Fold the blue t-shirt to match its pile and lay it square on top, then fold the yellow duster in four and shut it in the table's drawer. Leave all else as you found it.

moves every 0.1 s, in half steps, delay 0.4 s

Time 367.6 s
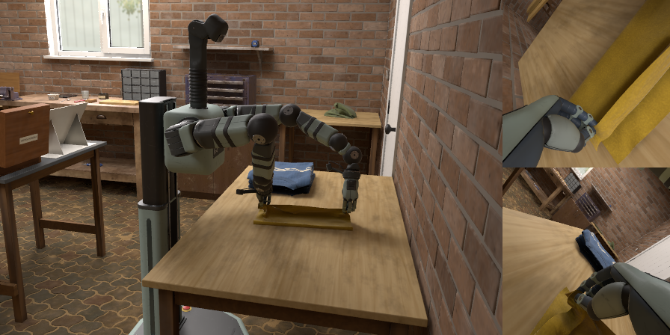C515 R515650664504595531512469594000t515540601i518549605m503544603r489542602e510561579 L593650655504595531512469594000t513458601i519452606m503455605r490460602e540568698

R496474481496500501500 L494474478494502501500
R496474479494500501500 L494474477494502501500
R495476475494502501500 L493474474492500500500
R495478473496502501500 L493476472492500500500
R495478473496500501500 L494478470494502501500e492514476
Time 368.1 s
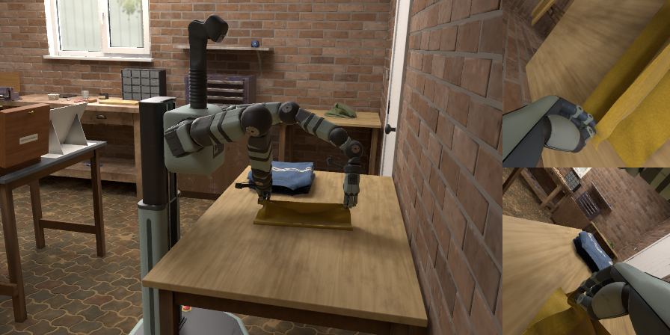C515 R514643659504595529512470595000t515540601i518549605m503544603r489542602e505554575 L592643650503596528512472595000t513458601i519452606m503455605r490460602e539565696

R495478471496500499500 L492480468494502501500e493516474
R494480466496502499500 L491480464492502500500e491520472
R493480462496502501500 L490480459492502500500e486522467
R493482460496502501500 L490480457494502501500e483524462
R493482462 L492482458494502501500
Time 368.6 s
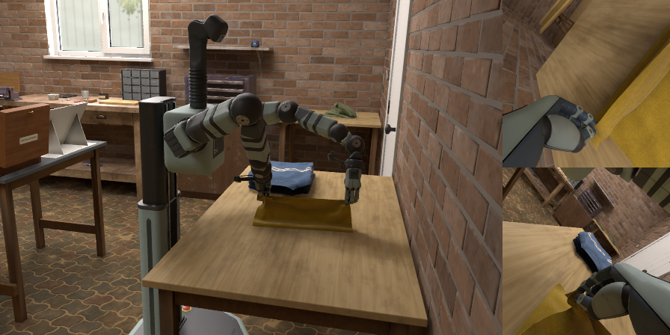C515 R513637652503597525513475596000t515540601i518549605m503544603r489542602e497545571 L591637641503598522514478597000t513458601i519452606m503455605r490460602e538565693

R494486468498500500500 L492486466
R496492477 L492490478498500500500
R499500494 L494498497
R500506510502500500500 L497506514502500498500
R501514525506500499500 L499516528509498498500e504492511
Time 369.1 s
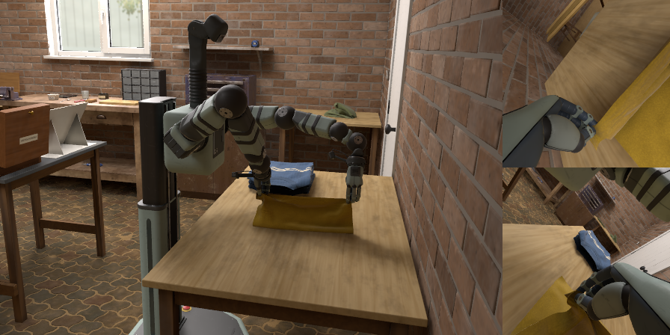C515 R512632642504597522515477596000t515540601i518549605m503544603r489542602e486539565 L590632629502599515515484598000t513458601i519452606m503455605r490460602e535570685

R502522533509498498500 L501522539513498498500e507492516
R501526535511498498500 L500526543515498499500
R501526535511498498500 L500526541515498499500
R502526533511500498500 L499524536513498496500
R502522531511500498500 L499522535513500498500
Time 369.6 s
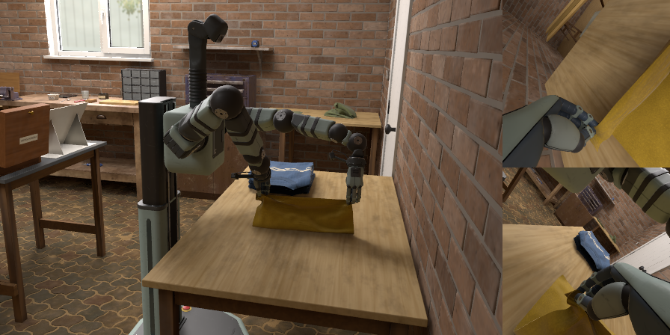C515 R512633641504597524515476596000t515540601i518549605m503544603r489542602e486541563 L590633629503598518515482597000t513458601i519452606m503455605r490460602e534571683

R501520529511498498500 L500518533511500498500
R501520527511500498500 L498520530511500498500
R501520527509500498500 L499520528511498498500
R501520527508500500500 L499520528508498500500
R501520525508500500500 L499518526508500500500
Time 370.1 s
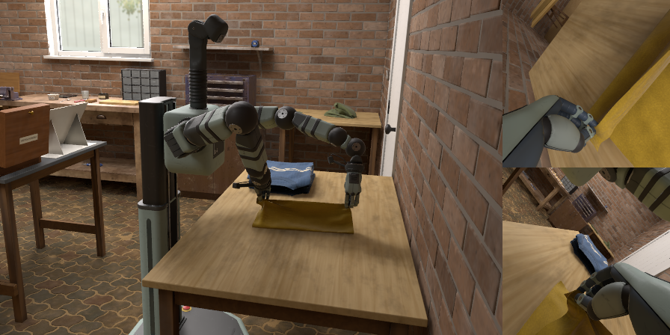C515 R513640650505594533513466593000t515540601i518549605m503544603r489542602e496552565 L591640639504595530513469594000t513458601i519452606m503455605r490460602e536570686

R501520525506500499500 L499518526508500500500
R500518522504498499500 L497518524506500499500
R500516520504498499500 L499516524504500499500
R500514520 L500514522504500499500
R501514518502500498500 L498514520504498499500
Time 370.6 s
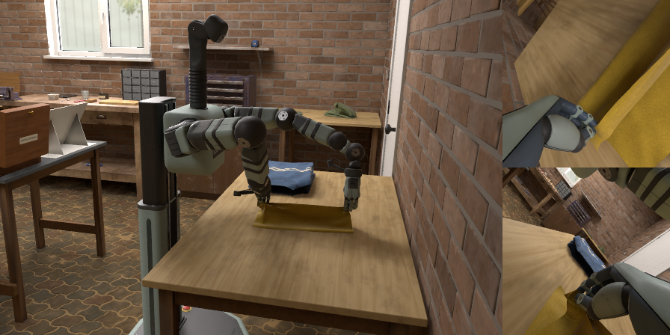C515 R514645657506591541513459590000t515540601i518549605m503544603r489542602e502562567 L592645646505592539512461591000t513458601i519452606m503455605r490460602e536571687

R499514516 L499512518504498499500
R499512514502500500500 L499512518
R502510513 L497510516502500498500
R500510510 L497508514
hold
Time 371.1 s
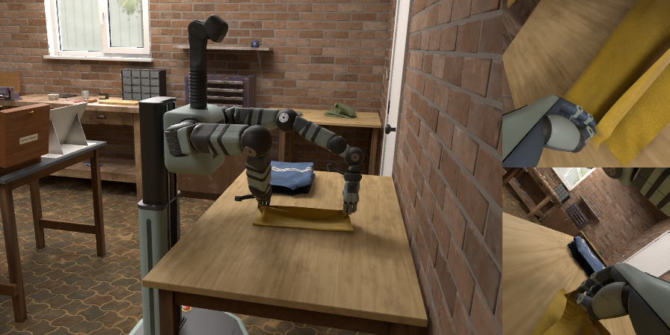C515 R514650662506589544511455589000t515540601i518549605m503544603r489542602e506569571 L592650652505590543512456589000t513458601i519452606m503455605r490460602e537572688

hold
R498498502
hold
hold
L497500504
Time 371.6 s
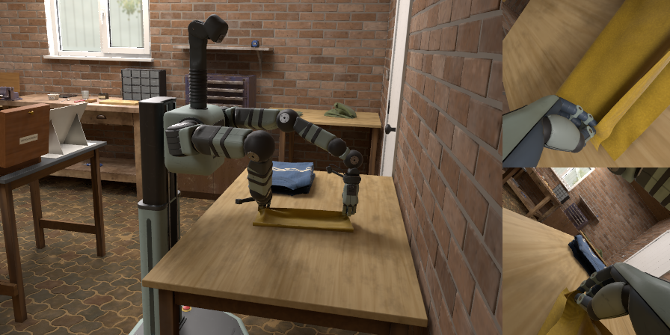C515 R515653664506589545511455588000t515540601i518549605m503544603r489542602e508572573 L593653655506589545511454588000t513458601i519452606m503455605r490460602e537572689

hold
R499500504
hold
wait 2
R498502500 L496502501
R496506499 L496506501
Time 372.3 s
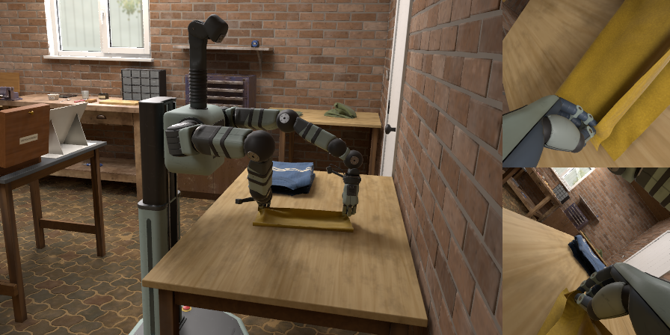C515 R515653665506589545511455588000t515540601i518549605m503544603r489542602e508572573 L593653655506589545511454588000t513458601i519452606m503455605r490460602e537572689

R496510499498500500500 L495508503498500502500
R498512502496500499500 L497508504496500501500
R498510502494500501500 L497508504492500500500
R498508502491500502500 L497508504490500500500
R499506504485500501500 L497506506485500501500
R499504506479500502500 L497504507481500502500
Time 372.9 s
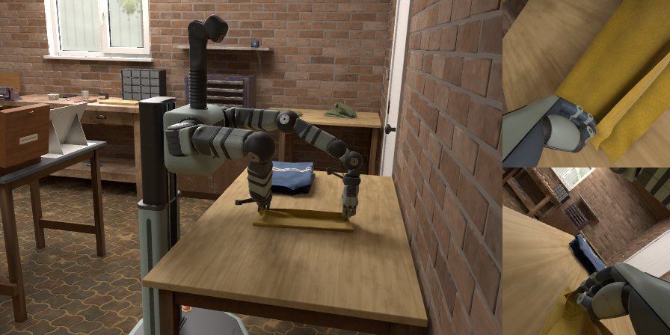C515 R514654664506589545511455589000t515540601i518549605m503544603r489542602e508573573 L593654655505589545511455589000t513458601i519452606m503455605r490460602e537573689

R498502508475500503500 L498502508475500503500
R498502508471500503500 L498502508471500505500
R499502506471500503500 L498502510471500503500
R499500506475500503500t502522487 L498500508473500503500
R499500506477500504500 L497500506477500504500
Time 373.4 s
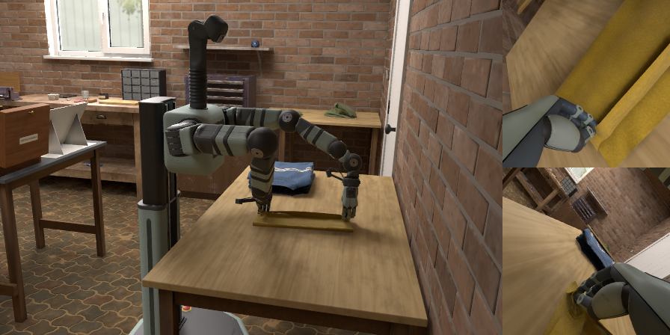C515 R514657664504594534512466593000t515540601i518549605m503544603r489542602e511569578 L593657655504594534512466593000t513458601i519452606m503455605r490460602e540573695

R499502504481500502500i498479491e507478536 L495500503479500502500
R497500504485500501500 L497498504484500501500
R498500502490500500500 L497500504487500502500
Rt502523486
R498500500498500500500m501493497
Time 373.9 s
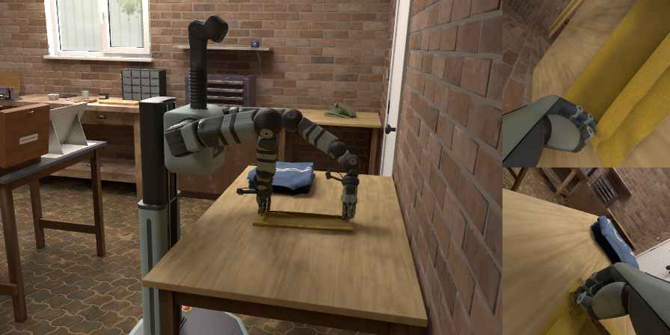C515 R515657665501599510512490599000t515540601i518550605m503544604r489542602e514557592 L593657656501600510512490599000t513458601i519452606m503455605r490460602e543575709

L498496500
R498498500
Ri499479490r500499500
hold
L496500499
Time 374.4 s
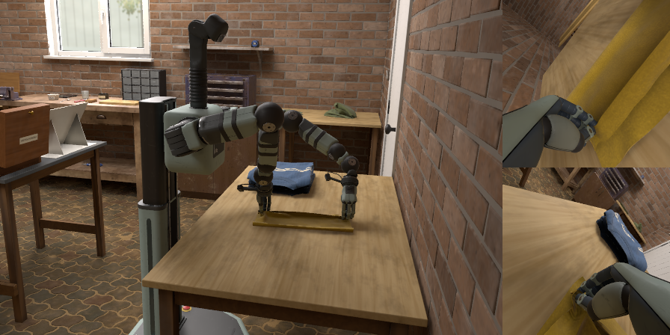C515 R515658666501600502512498599000t515540602i518549606m504544603r489542602e515555596 L593658656500600500512500599000t513458601i519452606m503455605r490460602e544576713

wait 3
R498500500
L498500500
R498502500
L496500499
R498502500 L496502499
R498502500
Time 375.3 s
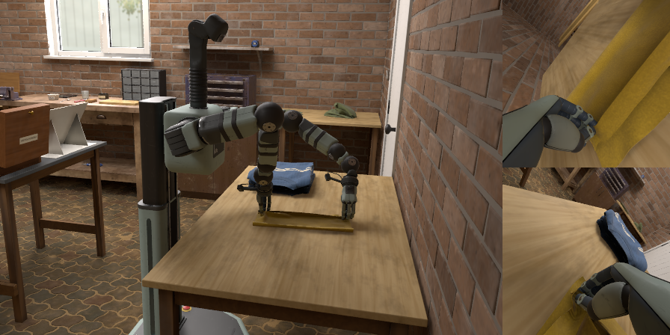C515 R515658666501600502512498599000t515540602i517549606m504544604r489541602e515555596 L593658656500600500512500599000t513458601i519452606m503455605r490460602e544576713

R498502500
R498502500
R498500502t502521488i499481491m500494497r500501500 L498498502t504482490i497519491m501508496r500499500
R498496502t500509496i500488495m499499499r500504500 L497496504t502493497i497511495m500503498r499496500
R497496504t498494502i499498499m499504501r500507500 L497496506t501507503i498502499m500498500r500493500
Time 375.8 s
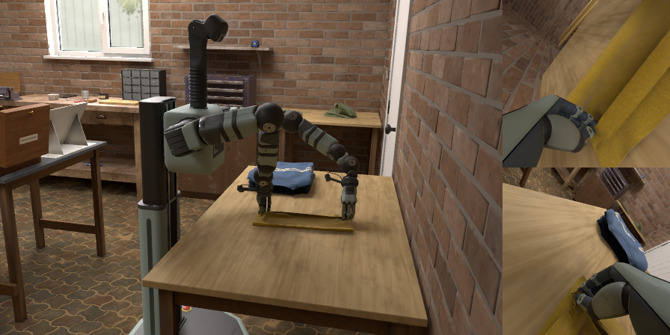C515 R515658666501600502512498599000t515540602i517549606m504544604r489541602e515555596 L593658656500600500512500599000t513458601i519452606m503455605r490460602e544577713

R499496504t497488502i498502499m499507501r501507500 L499496506t501515504i499497500m500494501r500490500
R499496504t497488503i499500499r500506500 Li499499499m501496500r500494500
R499498504t498488502i500504500m500506501r500506500 L497498504t501516503i500496499m500493500r500493500
R497498506t499495501m500502501 L497498504t500505501i500499500m500497500r500498500
Rt500496500i500504500m500503500r500505500 L497498504t500504500i500495500m500494501r500496500
R499500504t500499500r500503500 L497498504t500500499i500498500m500497500
